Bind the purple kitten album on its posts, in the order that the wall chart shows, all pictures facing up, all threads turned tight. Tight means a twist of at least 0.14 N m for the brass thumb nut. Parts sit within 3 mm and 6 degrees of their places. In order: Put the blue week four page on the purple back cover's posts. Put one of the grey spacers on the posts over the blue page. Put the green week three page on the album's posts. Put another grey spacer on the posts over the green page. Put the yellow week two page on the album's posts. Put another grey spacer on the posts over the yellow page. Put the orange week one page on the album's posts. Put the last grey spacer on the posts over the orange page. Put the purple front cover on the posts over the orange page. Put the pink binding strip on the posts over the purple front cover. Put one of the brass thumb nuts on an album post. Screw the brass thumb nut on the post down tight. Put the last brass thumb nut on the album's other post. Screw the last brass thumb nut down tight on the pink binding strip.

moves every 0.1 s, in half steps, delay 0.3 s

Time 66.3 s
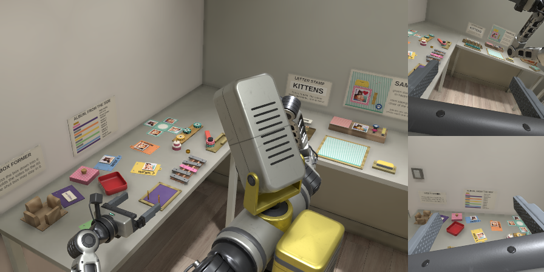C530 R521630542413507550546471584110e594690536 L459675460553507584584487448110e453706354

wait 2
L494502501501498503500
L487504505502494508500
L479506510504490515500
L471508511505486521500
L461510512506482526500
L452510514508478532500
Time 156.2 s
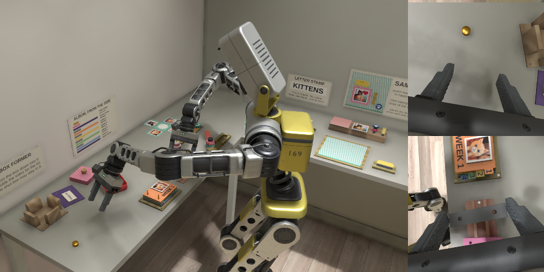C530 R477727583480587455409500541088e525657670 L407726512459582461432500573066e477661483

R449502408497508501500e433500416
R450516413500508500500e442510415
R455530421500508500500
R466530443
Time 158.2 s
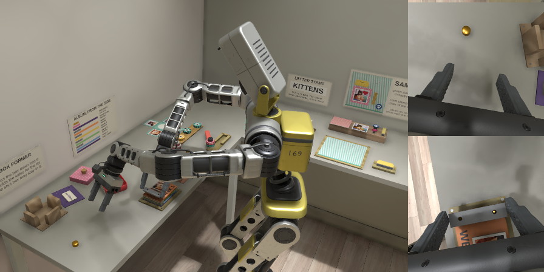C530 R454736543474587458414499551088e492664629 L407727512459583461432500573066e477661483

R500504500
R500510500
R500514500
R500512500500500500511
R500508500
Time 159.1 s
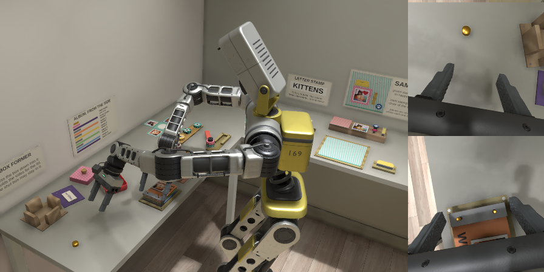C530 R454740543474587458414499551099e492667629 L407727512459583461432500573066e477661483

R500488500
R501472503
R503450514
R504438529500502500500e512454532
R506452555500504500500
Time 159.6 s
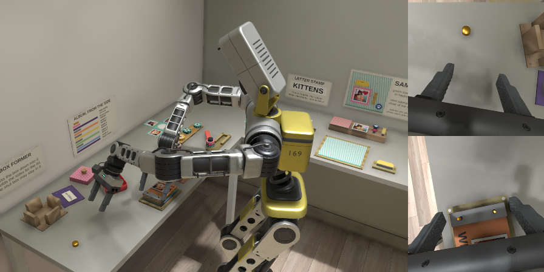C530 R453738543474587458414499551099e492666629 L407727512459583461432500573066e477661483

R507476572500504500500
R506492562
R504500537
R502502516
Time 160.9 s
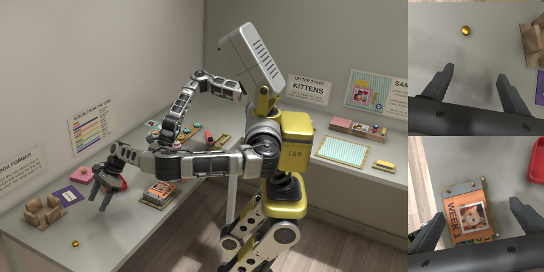C530 R456727560473587458416500554099e500658645 L407727513459583462432500574066e476661483

B511500499
R498500499 B525500502
B537500501
B539500500
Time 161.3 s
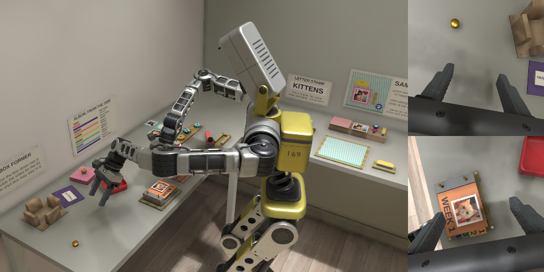C530 R455727564471587459418499557099e503658647 L405726519457582463435500576066e474661487

B529500500
B513500499
B501500492
B498500479
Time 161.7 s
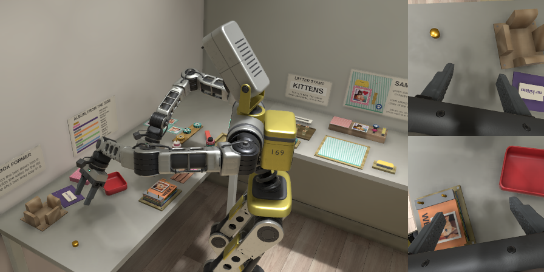C530 R440727566472587459417500556099e489658649 L390727521458583463435501576066e461661488

L501500503 B498500463
R498502503 L498502503500502500500 B500500450
R501500503 L501500503 B500500440
L501498503 B500500433
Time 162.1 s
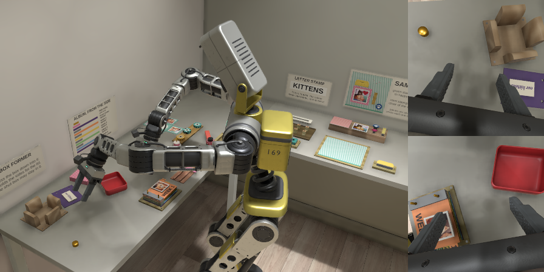C530 R440727570470587460420499560099e489658652 L388727528456583465438500578066e456661492

R502500501 B500500430
B501500431
B500500435
B500500443
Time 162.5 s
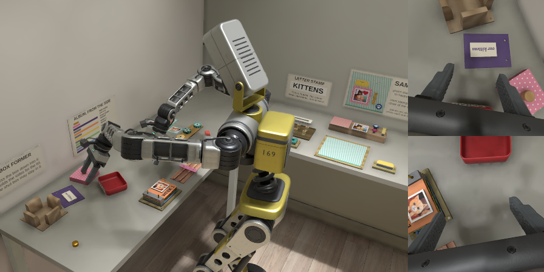C530 R445727592463587467433500574099e507658661 L386727560450583474454500589066e447661509

B500500454
L499500497 B500500468
R498500499 B500500483
L498500496
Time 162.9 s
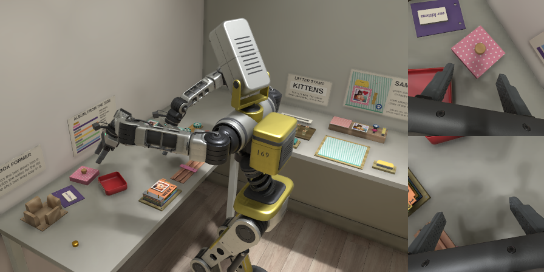C530 R455727611457587474448500585099e530658668 L390726591446583484472500596066e440661531

R498500496
hold
R500500500
hold
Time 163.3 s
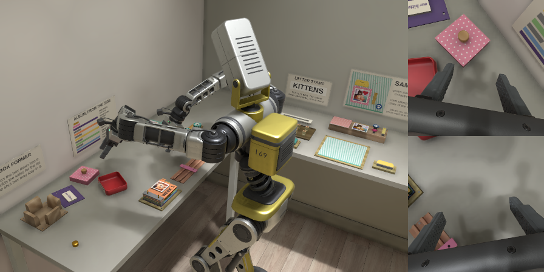C530 R457727616456587476452500588099e537658669 L392727598445583486476500597066e439661538

hold
hold
L493500488500496500500
L486500474501492498500
L472502445501484498500
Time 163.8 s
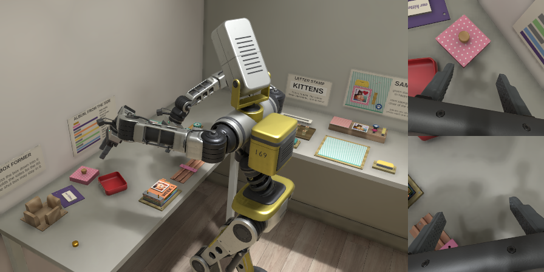C530 R457727615456587476452500587099e537658669 L392727598445583486476500597066e439661538

L457502420501476496500
L449502405501472496500
L446502401502470497517
L447502399502470497500
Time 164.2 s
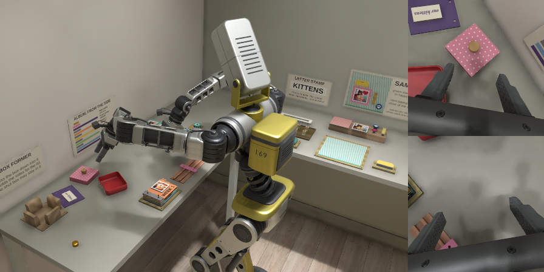C530 R457727615456587476452500587099e537658669 L387727589448583482468500595066e438661534

L449504400502470497500
L451518404502472497500
L453534413502474497500
L465534438501480498500
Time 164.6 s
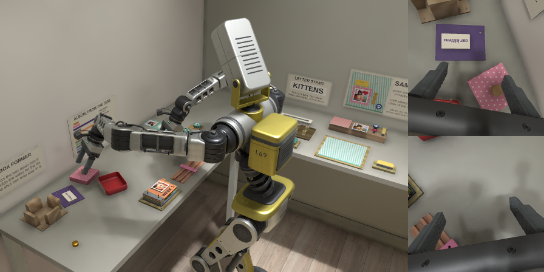C530 R457727615456587476452500587099e537658669 L376727567455585472447500585083e436662523

L480528465501490498500
L495514487500496500500
hold
hold
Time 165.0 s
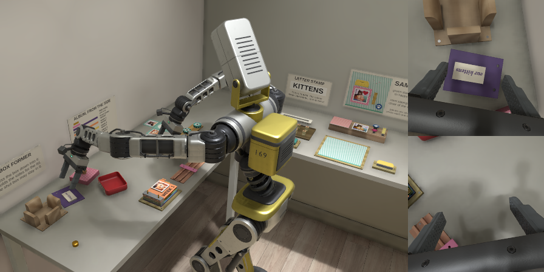C530 R457727615456587476452500587099e537658669 L367734550463587467433500574083e435667519

hold
L501506496500500500493
L501514491500498500500
L502528494
L501540498
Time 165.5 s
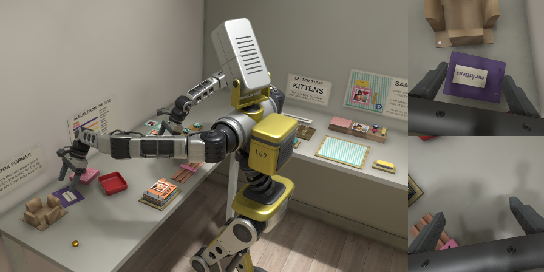C530 R457727615456587476452500587099e537658669 L367735550463586466433500574083e435667518

L500546500
L500544500
L500532500
L499518502
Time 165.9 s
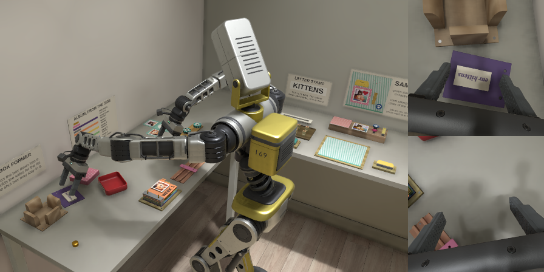C530 R457727615456587476452500587099e537658669 L367740549463586466432500573076e436670519

L499506502
L500502500
hold
hold
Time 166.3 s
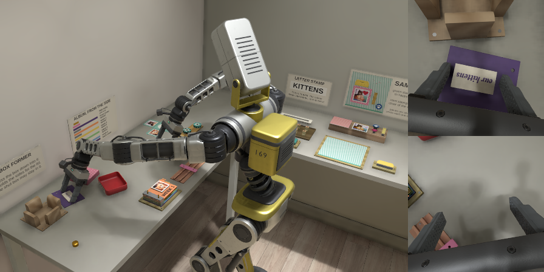C530 R457727615456587476452500587099e537658669 L367747549463586466432500573076e436674522

L501500498500500500485
hold
hold
hold
hold
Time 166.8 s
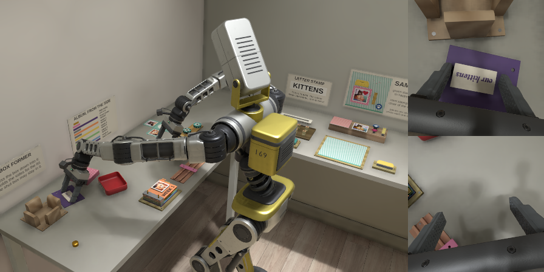C530 R457727615456587476452500587099e537658669 L367748549463586466432500573064e436674522

hold
L500488500
L500472500
L499442502
L501418503501504498500e494450477
L508416503501512498500e495444465
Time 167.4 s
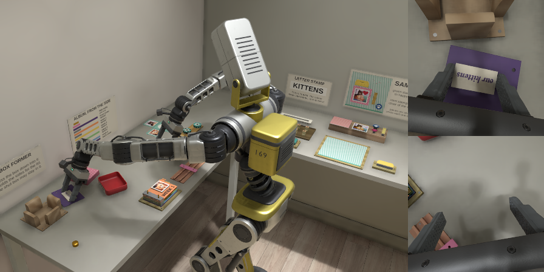C530 R457727615456587476452500587099e537658669 L367746549463586466432500573064e436674521

L514434505500520500500
L517464507500528500500
L522488507500534500500
L523498508500538500500
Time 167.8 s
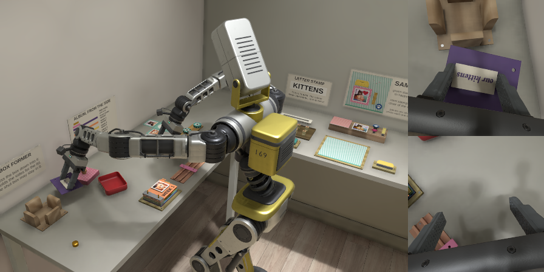C530 R457727615456587476452500587099e537658669 L368730549461587469437500578064e435664516

L525500510500538500500
L524500511500536500500
L525500510500536500500
L525500510500538500500
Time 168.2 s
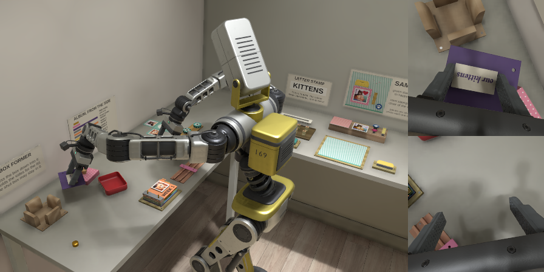C530 R457727615456587476452500587099e537658669 L373727551454587480459500591064e436660505

L525500510500538500500
L525500510500538500500
L525500510501536498500
L525500510501536498500
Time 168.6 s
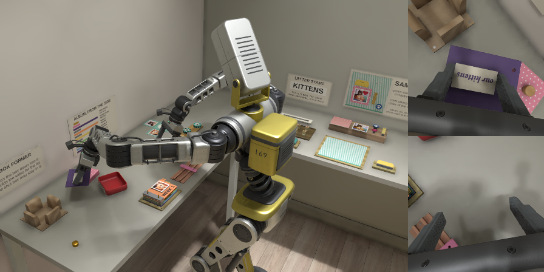C530 R457727615456587476452500587099e537658669 L378727553450586494487500599064e438660496

L527500511500538500500
L527500511500538500500
L528500509500536500500
L528500509500536500500e511496476
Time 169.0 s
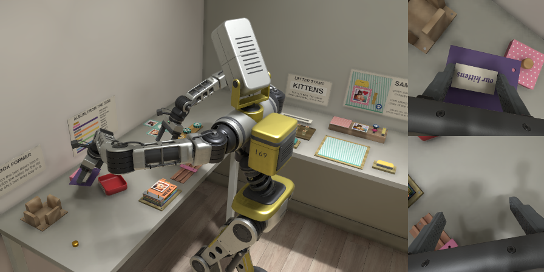C530 R457727615456587476452500587099e537658669 L385727556451587510519500598064e441660487

L528500509500538500500e511496476
L528500509500538500500e511498481
L529502510500538500500
L529500510500538500500
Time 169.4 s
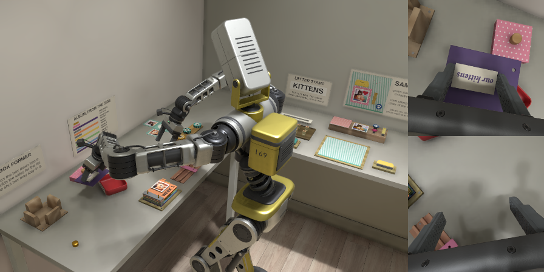C530 R457727615456587476452500587099e537658669 L390727558455587521542500591064e442660483

L529498510501536498500
L529500507501536498500
L529500507500538500500
L530500509500538500500
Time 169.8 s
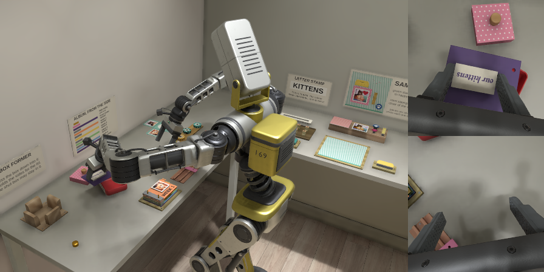C530 R457727615456587476452500587099e537658669 L396727560462587533566500575064e445660478

L530500509500538500500
L532500507500538500500
L530500506500538500500
L529502507500538500500
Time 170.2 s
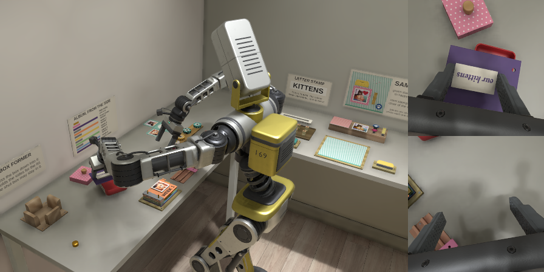C530 R457727615456587476452500587099e537658669 L403727561474587543585500553064e447661475

L527500506500534500500
L518500505500522500500
hold
hold
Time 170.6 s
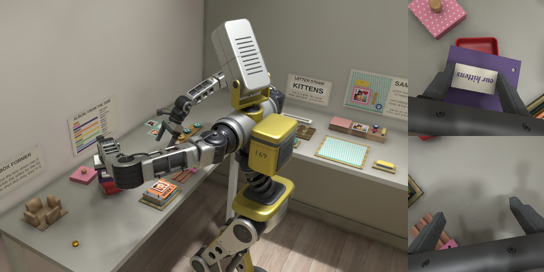C530 R457727615456587476452500587099e537658669 L409727563486587548596500527064e448662474

hold
L513500502500516500500
L527500504500532500500
L531500504500536500500e497494508
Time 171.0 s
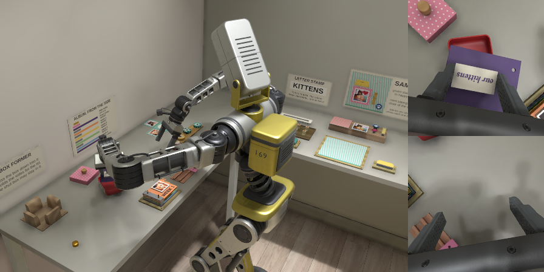C530 R457727615456587476452500587099e537658669 L411727563490586549598500521064e448662474

L530500506500538500500
L530498506500538500500
L531500504500538500500
L531500504500538500500
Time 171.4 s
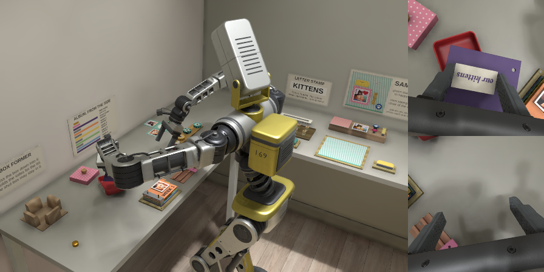C530 R457727615456587476452500587099e537658669 L417727564502587550600500495064e447661474

L531500504500538500500
L531500504500538500500
L531500504500536500500
L529500503500536500500
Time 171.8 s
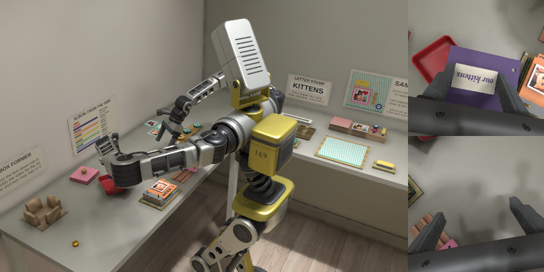C530 R457727615456587476452500587099e537658669 L423727565515587548595500470064e446662476

L531500501500538500500
L531500501500538500500
L531500501500538500500
L529500503500538500500
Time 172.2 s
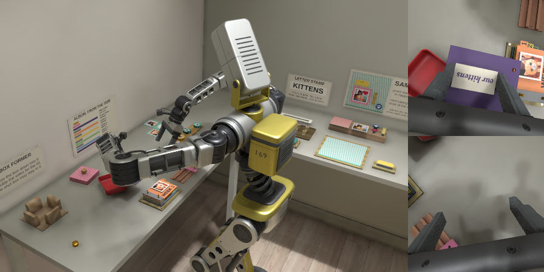C530 R457727615456587476452500587099e537658669 L430727566528587542583500444064e444662479

L529500503500536500500
L529500500500536500500
L529500500500538500500e489496527
L528500502498538499500e489492527
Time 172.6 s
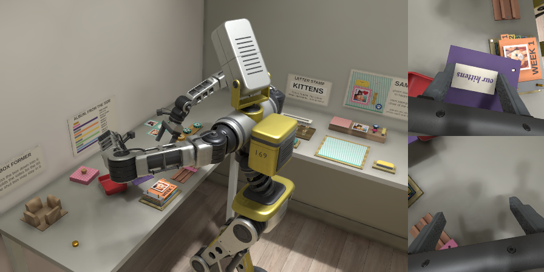C530 R457727615456587476452500587099e537658669 L437727566538587532564500423064e442663483

L528500502500536500500
L529500500500536500500
L529500500500538500500
L526500501500538500500
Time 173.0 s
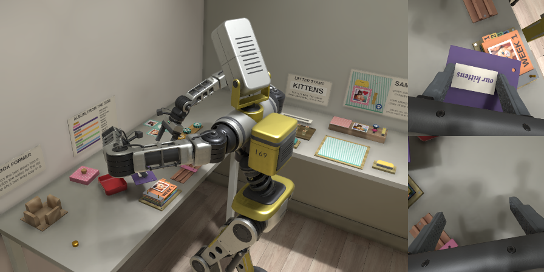C530 R457727615456587476452500587099e537658669 L443727566546587520540500408064e440662488

L526500501500538500500
L526500501500536500500
L526500501500536500500
L526500501500538500500
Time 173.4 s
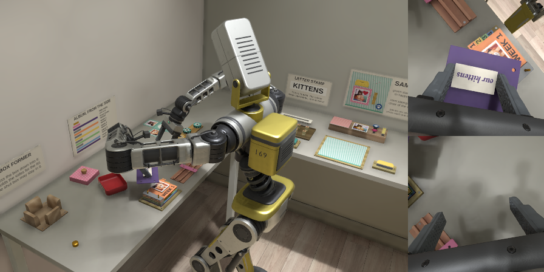C530 R457727615456587476452500587099e537658669 L449727567549587506512500401064e438662494

L526500501500538500500e494492537
L524500500500536500500
L524500500500536500500
L524514500500536500500
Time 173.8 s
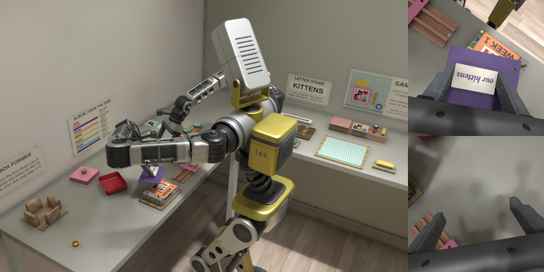C530 R457727615456587476452500587099e537658669 L455727567549587492483501401064e437663501

L522528500498534499500
L514526500498524499500
L507514500500512500500
L503504499502504501500
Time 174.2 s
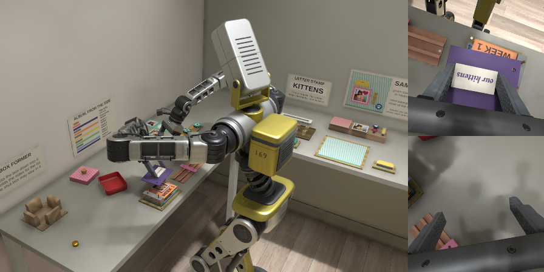C530 R457727615456587476452499587099e537658669 L460729567545587479457500410064e436662508

L502502501
L499500502500500500500
hold
L501500498
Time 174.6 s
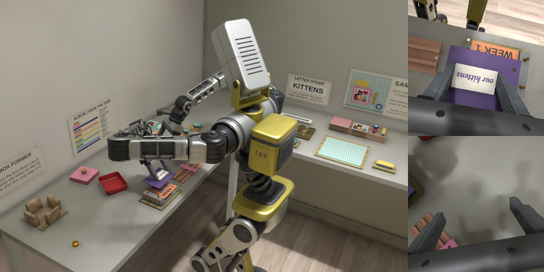C530 R457727615456587476452500587099e537658669 L462732567543587475449500414064e435664511

L503502492
L503502481
L506504466
L507506454
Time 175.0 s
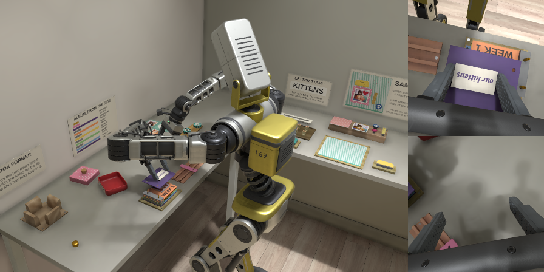C530 R457727615456587476452500587099e537658669 L462732566543587475449500414064e435664511

L508506460
L505506472
L502508487
L501510496
